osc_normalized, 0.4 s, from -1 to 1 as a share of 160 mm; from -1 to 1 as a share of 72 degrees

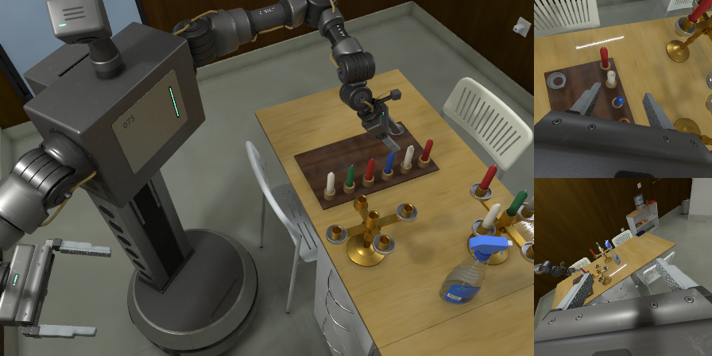R 391 -398 579, 80 52 -30, 49 -86 -16, 110. L 595 481 193, 59 25 -77, 38 -93 -1, 74. Camera 792 -488 1195, -36 51 -78, 86 51 -6

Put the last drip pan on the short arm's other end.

[0.000, 0.000, 0.000, 0.000, 0.000, 0.000, -1.00, -0.104, 0.515, -0.290, -0.006, -0.002, 0.108, -0.35]
